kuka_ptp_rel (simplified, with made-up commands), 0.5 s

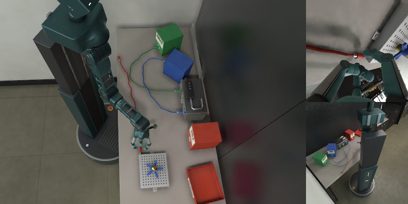R joints 18 0 96 7 -102 48, 388 -144 884, 22 -47 -86, 36 -78 51, 39, tips 0 29 106, 24 14 152, -24 14 153. Torso joints 835. Base. Camera 537 -509 2377, -13 40 -91, 89 44 7

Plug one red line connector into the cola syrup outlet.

PTP_REL {A1 0.06, A2 0.28, A3 -2.74, A4 -0.06, A5 2.43, A6 -0.35}
GRIP(39.8)
